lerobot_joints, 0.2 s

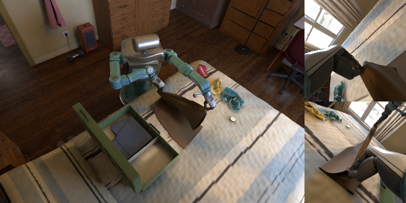R joints 118 9 -80 116 63 -77 70, 474 112 157, -3 12 -99, 75 66 5, 0, tips 16 29 124, 20 42 123, 3 44 124. L joints 125 17 -45 21 22 -87 29, 795 401 260, -7 9 -99, -80 -60 0, 0, tips 16 -29 124, 21 -45 124, 7 -44 124. Torso joints 44. Base. Camera 1530 -255 1409, -59 17 -79, 19 98 7
{"right_j1.pos": 117.6, "right_j2.pos": 8.9, "right_j3.pos": -79.8, "right_j4.pos": 116.4, "right_j5.pos": 62.6, "right_j6.pos": -77.3, "right_j7.pos": 70.0, "right_grip.pos": 0, "right_thumb_x.pos": 15.6, "right_thumb_y.pos": 29.3, "right_thumb_z.pos": 123.6, "right_index_x.pos": 20.3, "right_index_y.pos": 42.4, "right_index_z.pos": 122.7, "right_middle_x.pos": 3.2, "right_middle_y.pos": 43.9, "right_middle_z.pos": 123.6, "left_j1.pos": 125.4, "left_j2.pos": 16.6, "left_j3.pos": -44.6, "left_j4.pos": 21.2, "left_j5.pos": 21.5, "left_j6.pos": -87.0, "left_j7.pos": 28.5, "left_grip.pos": 0, "left_thumb_x.pos": 15.8, "left_thumb_y.pos": -29.2, "left_thumb_z.pos": 124.2, "left_index_x.pos": 21.4, "left_index_y.pos": -44.7, "left_index_z.pos": 123.6, "left_middle_x.pos": 6.7, "left_middle_y.pos": -43.6, "left_middle_z.pos": 123.7, "t1.pos": 43.9, "forward.pos": 0.0, "left.pos": 0.0, "turn_left.pos": 0.0}

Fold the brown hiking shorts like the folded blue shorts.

{"right_j1.pos": 117.7, "right_j2.pos": 8.5, "right_j3.pos": -79.9, "right_j4.pos": 116.3, "right_j5.pos": 62.6, "right_j6.pos": -77.6, "right_j7.pos": 70.3, "right_grip.pos": 0, "right_thumb_x.pos": 18.0, "right_thumb_y.pos": 54.3, "right_thumb_z.pos": 114.4, "right_index_x.pos": 18.1, "right_index_y.pos": 28.9, "right_index_z.pos": 115.1, "right_middle_x.pos": 5.0, "right_middle_y.pos": 37.8, "right_middle_z.pos": 119.8, "left_j1.pos": 124.7, "left_j2.pos": 17.5, "left_j3.pos": -44.4, "left_j4.pos": 23.2, "left_j5.pos": 21.7, "left_j6.pos": -87.8, "left_j7.pos": 28.8, "left_grip.pos": 0, "left_thumb_x.pos": 18.6, "left_thumb_y.pos": -58.4, "left_thumb_z.pos": 112.9, "left_index_x.pos": 18.0, "left_index_y.pos": -29.0, "left_index_z.pos": 114.8, "left_middle_x.pos": 5.0, "left_middle_y.pos": -37.7, "left_middle_z.pos": 120.1, "t1.pos": 44.1, "forward.pos": 10.7, "left.pos": -17.7, "turn_left.pos": -0.2}
